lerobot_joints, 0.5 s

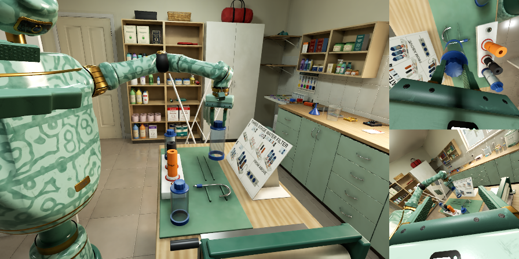R joints 16 61 26 129 -76 68 -18, 359 -246 588, 45 89 -7, 82 -44 -36, 110. L joints 117 52 -121 79 136 -99 137, 509 399 345, -1 2 -100, -100 8 1, 38. Torso joints 466. Base. Camera 578 -452 608, -19 93 -33, 98 21 2
{"right_j1.pos": 15.9, "right_j2.pos": 61.1, "right_j3.pos": 26.1, "right_j4.pos": 129.5, "right_j5.pos": -75.6, "right_j6.pos": 67.6, "right_j7.pos": -17.9, "right_grip.pos": 100, "left_j1.pos": 116.6, "left_j2.pos": 52.5, "left_j3.pos": -121.4, "left_j4.pos": 79.4, "left_j5.pos": 135.6, "left_j6.pos": -98.8, "left_j7.pos": 137.3, "left_grip.pos": 35, "t1.pos": 465.9, "forward.pos": 0.0, "left.pos": 0.0, "turn_left.pos": 0.0}

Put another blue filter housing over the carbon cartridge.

{"right_j1.pos": 16.0, "right_j2.pos": 61.2, "right_j3.pos": 26.2, "right_j4.pos": 129.6, "right_j5.pos": -75.6, "right_j6.pos": 67.6, "right_j7.pos": -17.7, "right_grip.pos": 100, "left_j1.pos": 129.8, "left_j2.pos": 73.6, "left_j3.pos": -124.3, "left_j4.pos": 99.7, "left_j5.pos": 135.6, "left_j6.pos": -111.0, "left_j7.pos": 141.3, "left_grip.pos": 28, "t1.pos": 465.3, "forward.pos": 0.0, "left.pos": 0.1, "turn_left.pos": 0.0}
